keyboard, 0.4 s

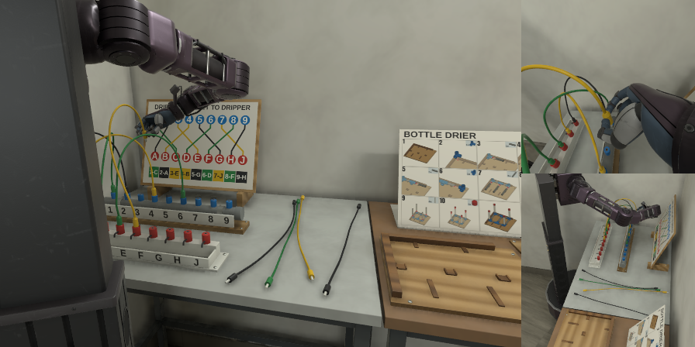R -355 162 1012, -28 65 -71, -92 3 39, 2, tips 15 28 90, 17 48 92, 6 38 53, -9 36 47, -18 35 42. Base. Camera 420, 0 27 96, 100 1 0

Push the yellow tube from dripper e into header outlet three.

> a15 f79 s16 k1 q1 j2 x2 thumb 1 3 -2 index 0 -3 -3
